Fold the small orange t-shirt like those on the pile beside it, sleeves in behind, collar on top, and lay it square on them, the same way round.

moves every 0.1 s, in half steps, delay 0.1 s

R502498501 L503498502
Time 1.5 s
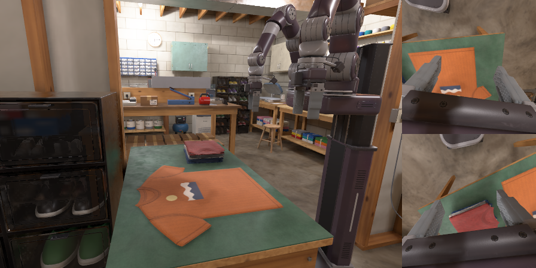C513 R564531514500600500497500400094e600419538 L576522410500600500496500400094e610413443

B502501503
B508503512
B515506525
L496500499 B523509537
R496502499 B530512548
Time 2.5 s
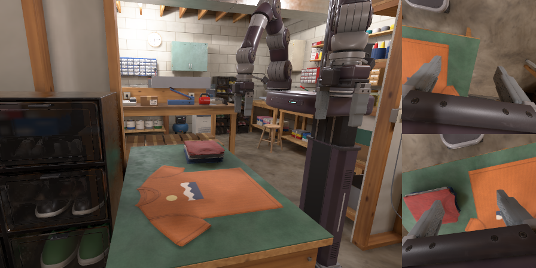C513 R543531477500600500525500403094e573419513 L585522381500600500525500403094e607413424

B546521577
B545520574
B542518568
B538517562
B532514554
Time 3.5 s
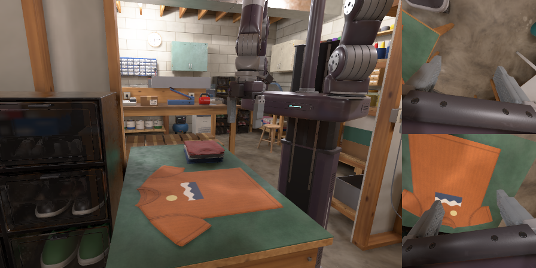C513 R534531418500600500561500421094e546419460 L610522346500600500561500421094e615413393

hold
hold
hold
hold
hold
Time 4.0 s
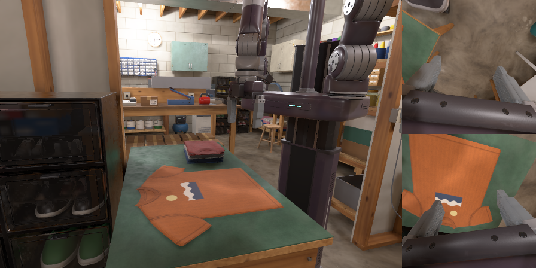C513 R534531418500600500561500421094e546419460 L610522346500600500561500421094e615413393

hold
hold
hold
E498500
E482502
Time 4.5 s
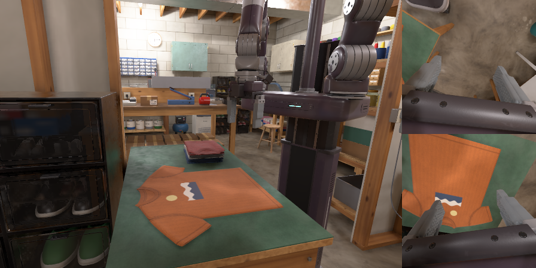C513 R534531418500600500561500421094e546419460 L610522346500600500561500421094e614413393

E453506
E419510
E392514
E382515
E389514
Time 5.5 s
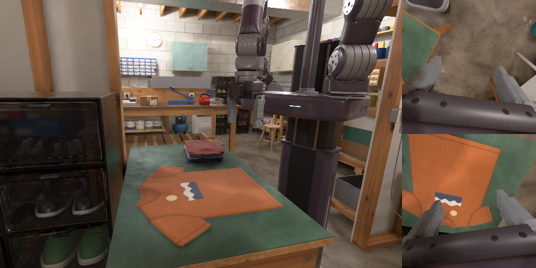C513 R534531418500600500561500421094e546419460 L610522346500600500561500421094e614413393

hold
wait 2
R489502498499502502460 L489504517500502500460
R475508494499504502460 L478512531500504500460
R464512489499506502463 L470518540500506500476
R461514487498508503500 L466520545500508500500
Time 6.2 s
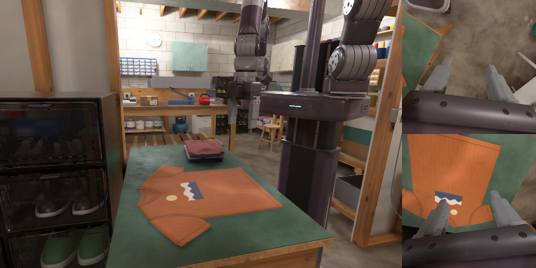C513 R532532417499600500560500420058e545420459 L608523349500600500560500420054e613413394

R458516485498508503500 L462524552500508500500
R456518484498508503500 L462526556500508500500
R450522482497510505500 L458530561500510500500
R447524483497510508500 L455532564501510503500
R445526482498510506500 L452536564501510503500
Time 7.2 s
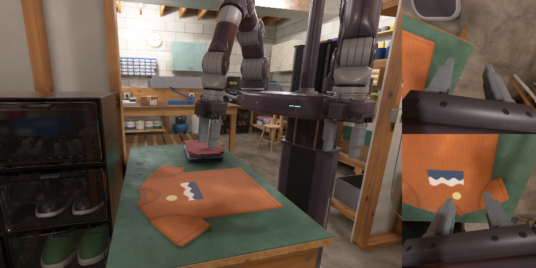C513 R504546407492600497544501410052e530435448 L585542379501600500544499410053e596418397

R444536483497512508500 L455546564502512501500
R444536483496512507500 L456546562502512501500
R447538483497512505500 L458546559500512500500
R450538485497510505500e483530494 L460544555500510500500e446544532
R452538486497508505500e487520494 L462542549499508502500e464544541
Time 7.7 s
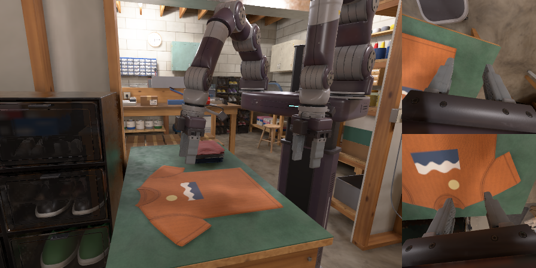C513 R489556401487599497534502406052e522449444 L573555396501600500534500406053e578428400

R455538485497506505500 L465542547499506502500e470544540
R458540487498506503500 L469540542499506502500
R463538491498504503500 L470538540502506501500e461540527
R464534489497504505500 L470536536502506501500
R469536492498504503500 L475536532
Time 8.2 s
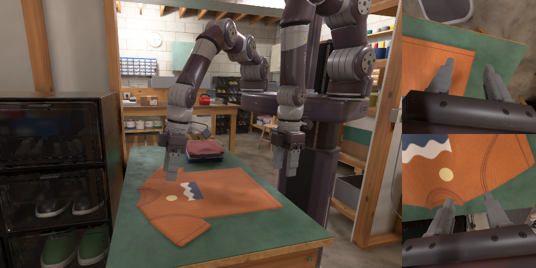C513 R476567398483598496528501404052e515462441 L564567409501600500528499404053e566440410

R474532493498504503500 L480534528501504503500
R477528492498504503500 L484530525
R480524494 L486526522500502500500
R485520498499502502500 L489520517500502500500
R491510499 L494512510
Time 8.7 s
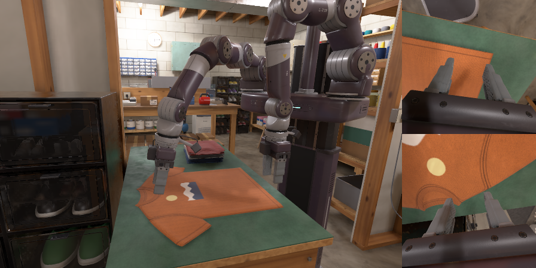C513 R469576395481598495524500403052e512474441 L558576416500600500525500403053e559449416

hold
R502498501499500502500
hold
hold
hold
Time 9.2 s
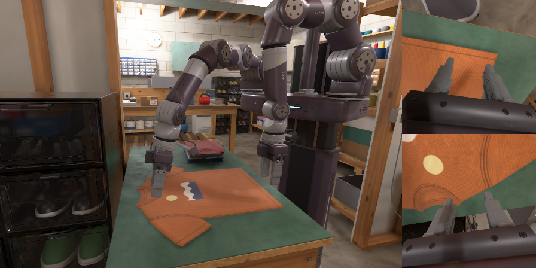C513 R467578395480598495524500403052e511476441 L557577417500600500524500403053e558450417

R502498501
L502498501
R503496502 L503496502
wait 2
R502498501
hold
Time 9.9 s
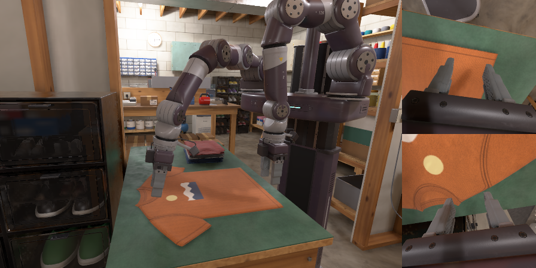C513 R468577395480598495524500403052e511476441 L558577417500600500524500403053e558450417

R502502501 L501504503
R502508501 L501510503
R501514498 L502516504
R501520498 L501522506
R501524498 L502526508500502500500
R501524498 L502526508
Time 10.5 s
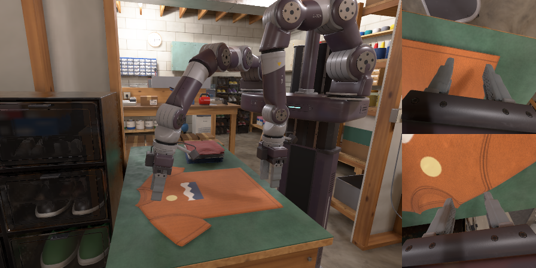C513 R468581395480598495524500403052e511479440 L558581418500600500524500403053e557454418

R502522501 L501524506
R500518500 L501520506
R500512500 L501512506
hold
hold
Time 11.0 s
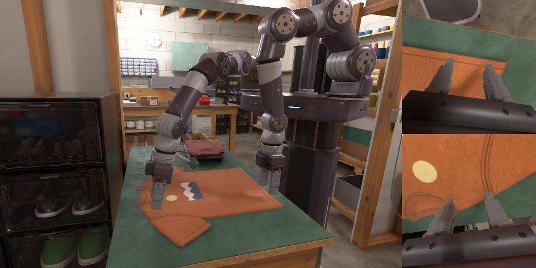C513 R467587394480598495524500403052e511486440 L558587420501600500523500403053e554460419

hold
R502500501502500501500 L503500499
R502502501 L500502500
R502502501 L500504500
R500504500 L502504501
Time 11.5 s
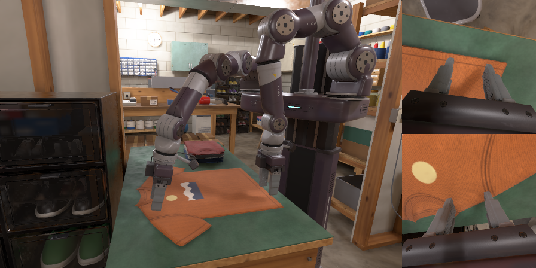C513 R467587394480598496524501403052e512487440 L557588419500600500523500403053e554460419

R500504500
R501504503 L502502501
R500502500 L502504501
R500504500
R500504500 L502502501
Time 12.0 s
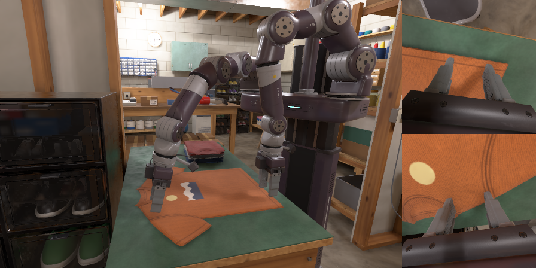C513 R467589394480598496524501403052e512489440 L558589419500600500523500403053e554462419

R501504503 L502502501
R501504503 L502504501
R502504501 L502504501
hold
R502500501
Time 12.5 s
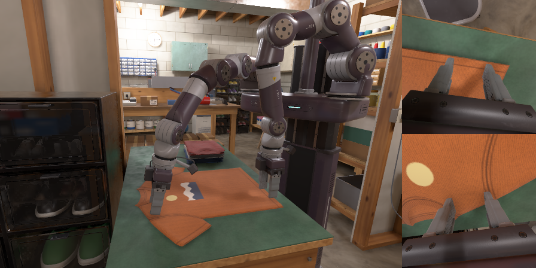C513 R467590394480598496524501403052e512491440 L558590419500600500523500403053e554463419

hold
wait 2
R501500503 L502500501
R500502507 L500504500
R499504509497500501500 L500508500501500503500
R500506507 L499508502
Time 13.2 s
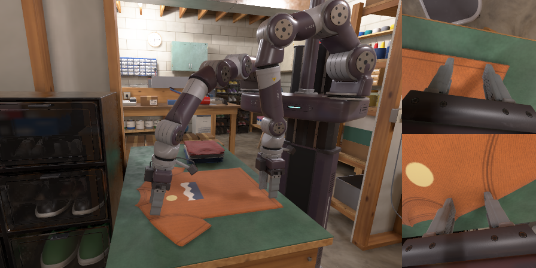C513 R466591395480598496524501403052e511492441 L558590419500600500523500403053e553463419

R501504506 L501506503
R501504503
R501504503 L502502501
R501504503 L500504500
L500504500
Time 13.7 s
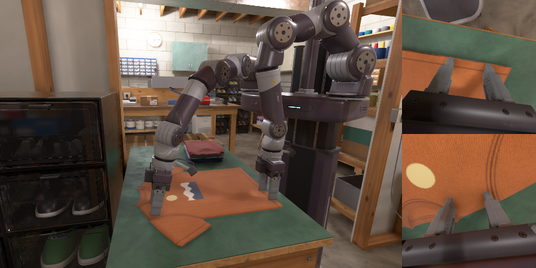C513 R466592395479598494524499403052e511492441 L558592420499600500523500403053e553465419

L500502500
L500502500
L500504500
hold
L502502501
hold
R501506503
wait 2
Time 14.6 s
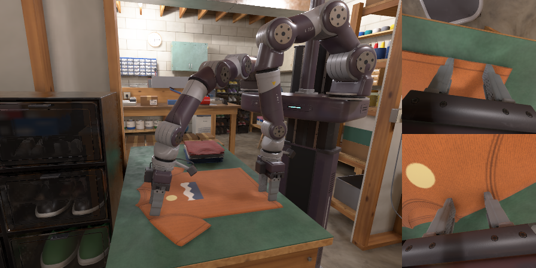C513 R466592395480598494524499403052e511492441 L557593419499600500523500403053e553466418

R502504501500500500490 L500502500500500500490
R502504501500500500490 L500504500500500500490
R502506501500500500490 L502504501500500500490
R501504503500500500490 L502502501500500500490
R502504504500500500490 L502502501500500500490
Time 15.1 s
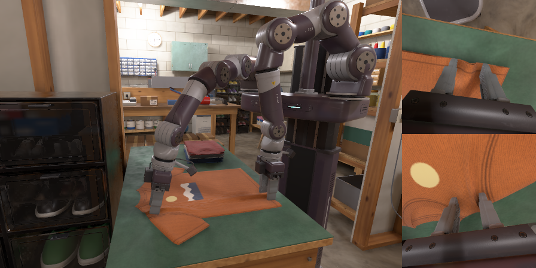C513 R466592395480598494524499403033e511492441 L557593419499600500523500403034e553466418

R503504502500500500490 L502504501500500500490
R503506502500500500490 L502502501500500500490
R503506502500500500490 L502502501500500500490
R503504502500500500492 L502504501500500500490
R503504502500500500493 L503504499500500500493
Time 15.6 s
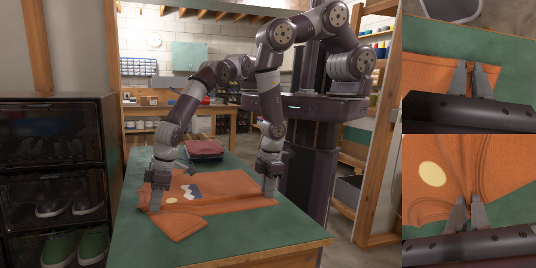C513 R466592395480598494524499403014e511492441 L557593419500600500523500403015e553466418

L503502499500500500493
R502506501
hold
L503504502
R503504502
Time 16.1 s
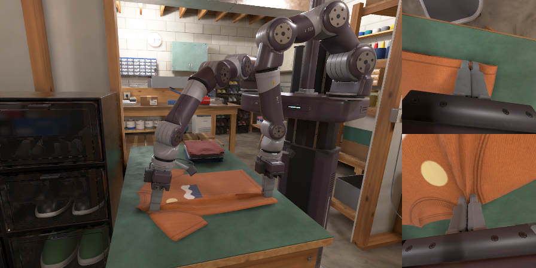C513 R466592395480598494524499403007e511492441 L557593419499600500523500403005e553466418

hold
hold
hold
R502506501 L503502499
hold
R503504502
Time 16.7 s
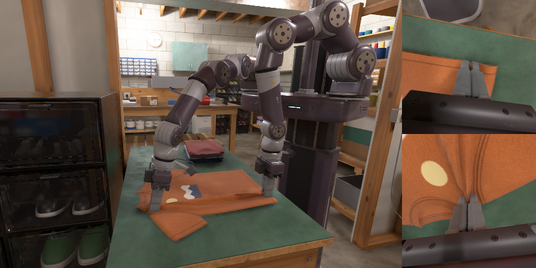C513 R466592395480598494524499403007e511492441 L557593419499600500523500403005e553466418

L502504501
hold
hold
R502506501
hold
hold
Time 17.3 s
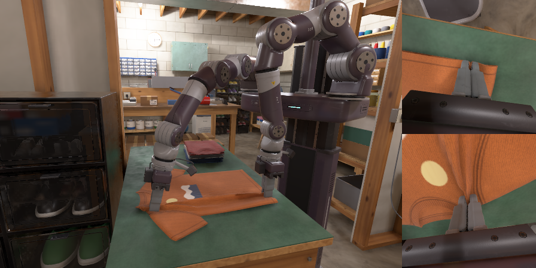C513 R466592395480598494524499403006e511492441 L557593419500600500523500403005e553466418

R503504502 L502502501
hold
hold
R502506501 L504504500
hold
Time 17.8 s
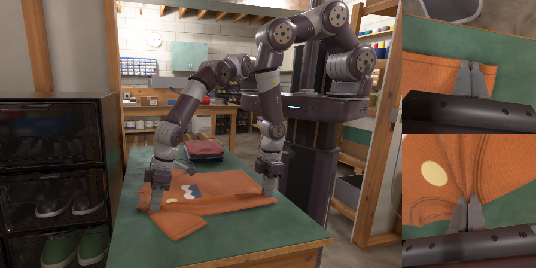C513 R466592395480598494524499403006e511492441 L557593419500600500523500403005e553466418

R503504502
hold
hold
L502502501
R502506501
L502504501
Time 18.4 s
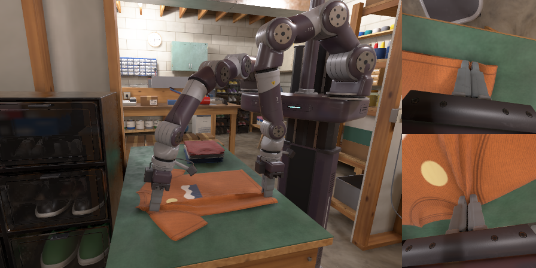C513 R466592395480598494524499403006e511492441 L557593419500600500523500403005e553466418

R503504502
hold
hold
R503506502
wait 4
R503504502
hold
R502506501
hold
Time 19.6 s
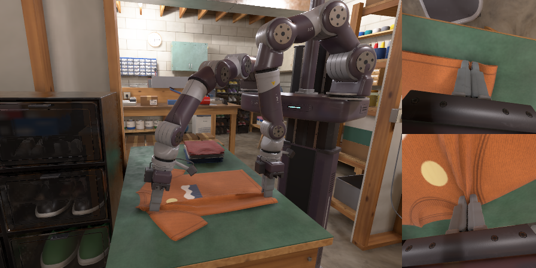C513 R466592395480598494524499403006e511492441 L557593419500600500523500403005e553466418

hold
R503504502
hold
hold
R503506502
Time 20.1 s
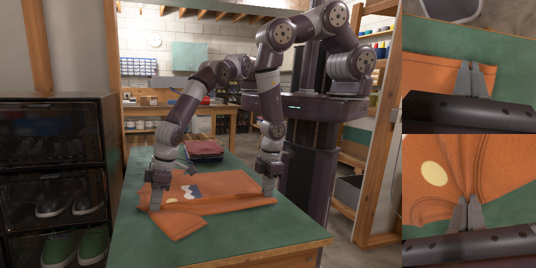C513 R466592395480598494524499403006e511492441 L557593419500600500523500403005e553466418

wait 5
R503504502
hold
hold
hold
R502500504501500498500 L503498502
R502496504503502499500 L503492502500498500500
R501490503 L502488504
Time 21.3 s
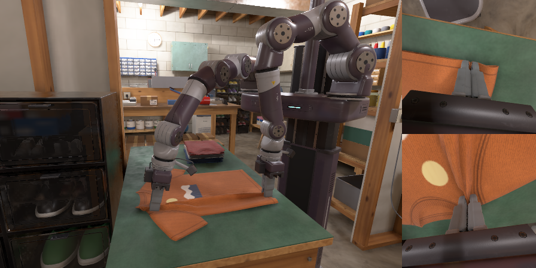C513 R466592396480598495524500403006e511492441 L557592420500600500524500403005e553466419

R500484504 L501484503
R500480507 L501482503
R500478507 L502482504500502500500
R498476506 L501480503
R498478506500502500500 L500478500
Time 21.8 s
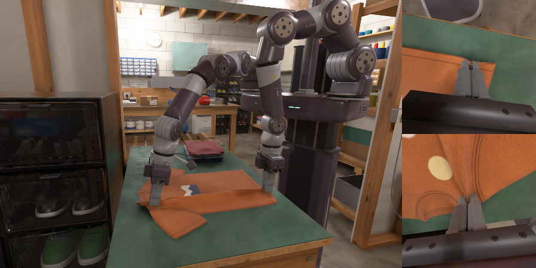C513 R466588397480598495523500403006e510487441 L557588420499600500523500403005e554462419

R498474506 L500476500500502500500
R497472508500502500500 L499474502
R496470510 L499472502500502500500
R496470510500504500500 L500472500500502500500
R496470510 L499470497500504500500
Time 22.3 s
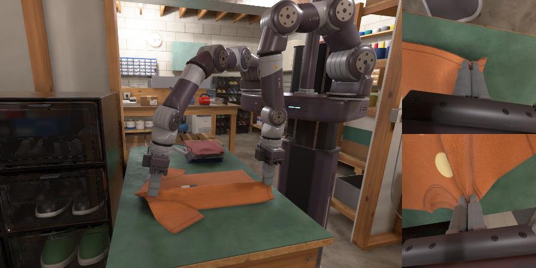C513 R464581398480598495522500402006e509480442 L557581420499600500522500402005e556455420

R496466510501504498500 L499466497500504500500
R495464508501504498500 L500466496499504497500
R496462507500504500500 L499464494499504497500
R496462510500506500500 L498462492500506500500
R495462508500506500500 L500464493500506500500e510466492
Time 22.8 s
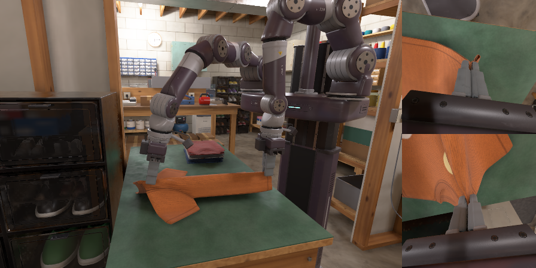C513 R463572400480598496518500402006e509472443 L556572419500600500518500402005e560446419

R497474505e497488501 L500478496e502480494
L501492498e500494496
Le501502498
hold
hold
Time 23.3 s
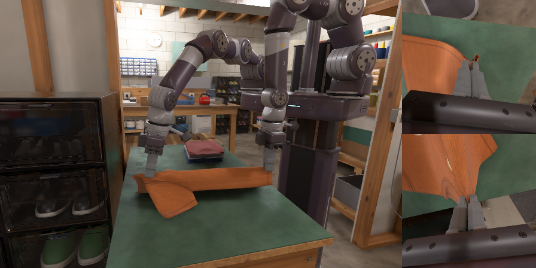C513 R462568401480598497516500401006e509468444 L556568417500600500516500401005e561441418

hold
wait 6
Le506500502
hold
R498482506499504502500 L500484496500504500500
R493460515499510502500 L494462487499510502500
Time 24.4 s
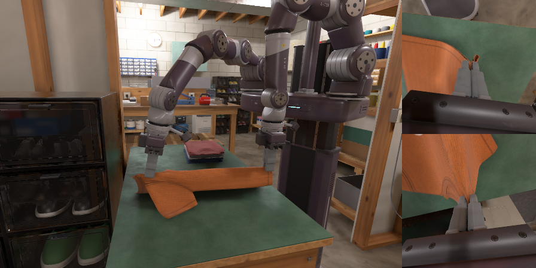C513 R462568401480598497516500401006e509468444 L556568418500600500516500401005e562442419

R489446521498514499500 L493450477497516501500
R487442525497516498500 L492446471496518500500
R484442528497520498500 L489444465494520498500
R484442532498522496500 L487444461494522498500
R483442534496524495500 L482442458496522500500
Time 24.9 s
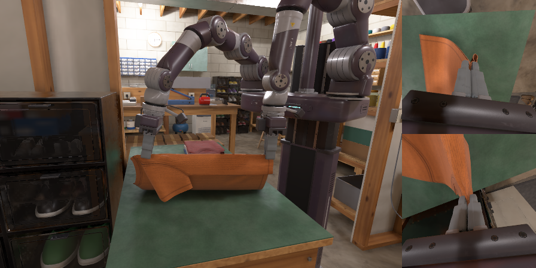C513 R459555407481598497502498400006e508457449 L553556411500600498502498400005e571431417

R482442539493526496500 L479440455496524500500
R484442540493524496500 L477444454493526500500
R485442538493526496500 L474444452493526500500
R486444536493526496500 L469444452493526500500
R486448536495526497500 L466448452492526502500
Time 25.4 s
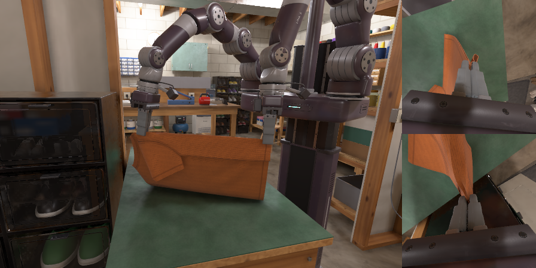C513 R453538417484599495477491403006e507445458 L546539397498600493476492403005e579421414

R487452535494524498500 L464454456492524502500
R490456531493522500500 L465458459492522502500
R489460529491522499500 L462460459493522503500
R491466525492520497500 L463464462493520503500
R489466521493520500500 L460466462493518503500
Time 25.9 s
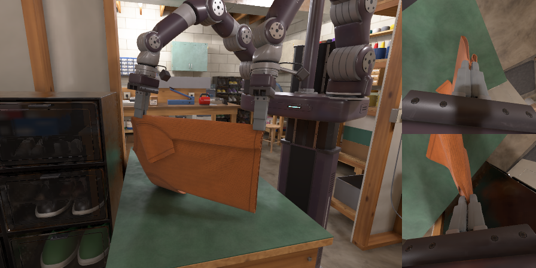C513 R450527425484598492458486410006e508436466 L537528387494599488458486410005e581418412

R489468517493518500500 L459468464492518505500
R488470516492518502500 L458470461492518505500
R488470511492518502500 L457470460492518505500
R487470509493518503500 L455470459491518506500
R486472507492516505500 L455472459491518506500
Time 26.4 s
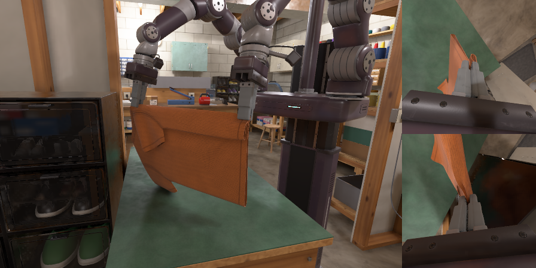C513 R446519430482597487442478422006e509431471 L523519375488598483442479421005e579419410

R487474506491516504500e501492506 L452474460491516506500e487518487
R489476502491516504500e498488506 L453476463493516507500
R487476501492516505500 L451476462493516507500
R487476499492514505500 L454478461493516507500
R486480496491514506500 L453482463493514507500
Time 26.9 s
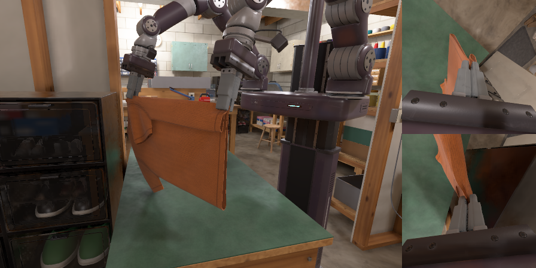C513 R442512430476595482432470433006e510427473 L510512364480596479432471433005e575422406

R486480496491512506500 L454482464493514507500
R488482497492512505500 L455482466492514509500
R488484497492512505500 L457484468492512509500
R489486495493512507500 L458486469493512507500
R488486492493510507500 L460488470496512507500
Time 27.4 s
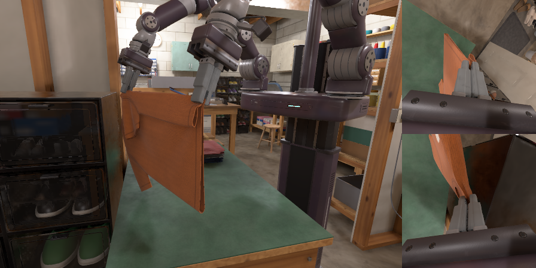C513 R438508429470593479427463443006e510426474 L498508356471593477427463443005e570427401

R488488492494510506500 L461488472495510508500
R490490494495510504500 L462490474495508508500
R492492495494508506500 L466490476496508507500
R492492495496508507500 L469492478496508507500
R492492495497506505500 L471492482496508507500
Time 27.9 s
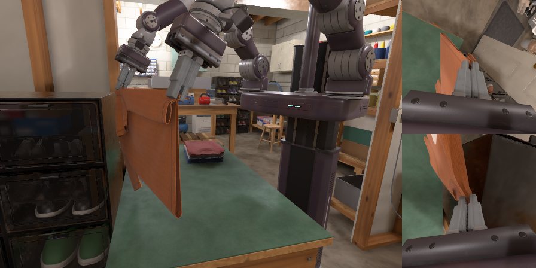C513 R435506427463590477424456452006e511426474 L487506348464590476424457452005e565433396

R493492496495506504500 L475494484497506505500
R497496498 L484496488498504503500
R500498500499502502500 L494496494
hold
L503496502499500502500
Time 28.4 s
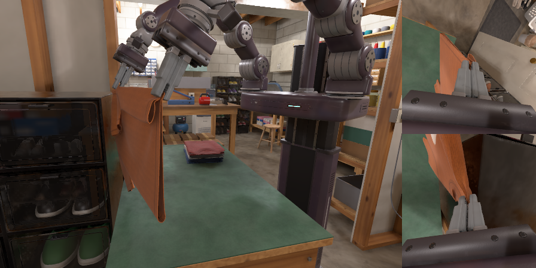C513 R433505426459588476423453457006e511426474 L481505344460588476423453456005e562438394

L503498502
hold
hold
hold
hold
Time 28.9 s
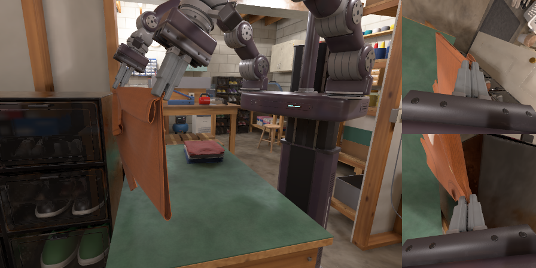C513 R433505426459588476423453457006e511426474 L481505345459588476423453457005e562438394

L504496500
hold
hold
hold
hold
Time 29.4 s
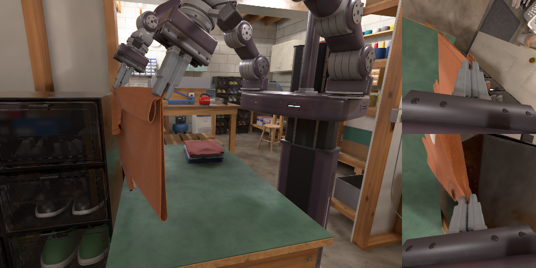C513 R433505426459588476423453457006e511426474 L481505344459588476423453457005e562437394

hold
L503498502
hold
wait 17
R507506504501500498500 L511510502
R510516506 L516520505501500498500
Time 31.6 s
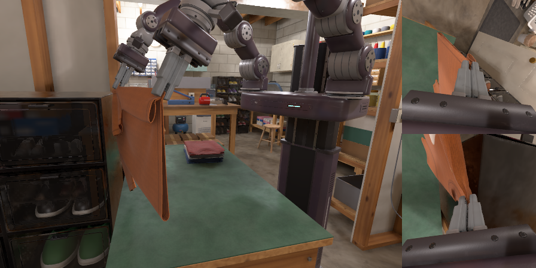C513 R433505426459588476423453457006e511426474 L481505345459588476423453457005e562437394

R515522510501500498500 L519524507502500497500
R519524512501500498500 L520524510
R522526514501500498500 L521524511501500498500
R525524513501500498500 L524524515
R528522516501500498500 L527524517501500498500
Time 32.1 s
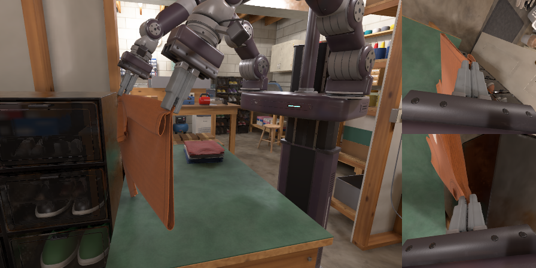C513 R436512428461589477422455456006e511426474 L485512346461589477422455456005e564436394

R531524518502500497500 L531522518502500497500
R532526520 L533524519
R532526520502500497500 L533528519502500497500
R535528520502500497500 L532528520
R535530520502500497500 L535530520502500497500
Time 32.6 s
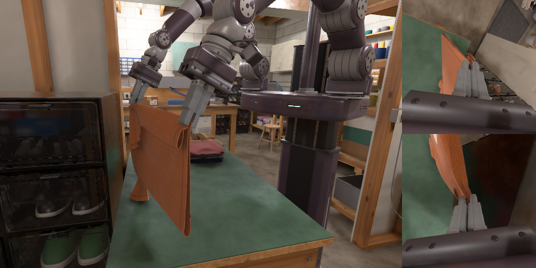C513 R444519433463590478421457455006e513425475 L493519351463590479421457455005e566434396

R535530520502500497500 L535530520503500495500
R534532522503500495500 L535532520502500494500
R534534522503500495500 L535534523502500494500
R535534523503500495500 L535534523503500495500
R538534522504500493500 L538536522504500493500
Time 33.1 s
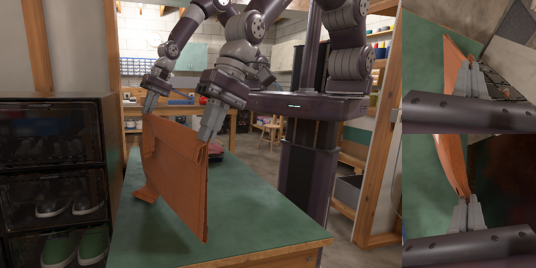C513 R452527437466592480420461454006e513425475 L501527356466592480420461455005e568433397

R538536522504500493500 L538536522504500493500
R538536522504500493500 L536536521504500493500
R538536522504500493500 L538536522504500493500
R537538524504500493500 L537538524504500493500
R537538524504500493500 L537538524504500493500
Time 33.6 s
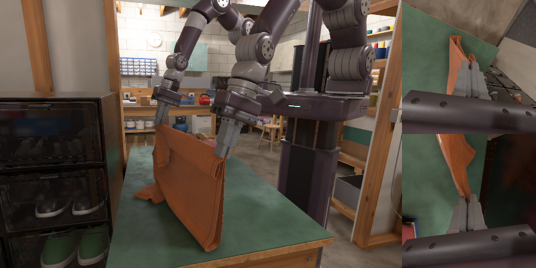C513 R462538443472595484418468453006e513427474 L511539362472595484418468453005e569434397

R538538522503500492500 L540538523504500493500
R538538522503500492500 L538538522504500493500
R537538524504500493500 L540540523504500493500
R539538525504500493500 L538538522504500493500
R538538522504500493500 L537538524503500492500
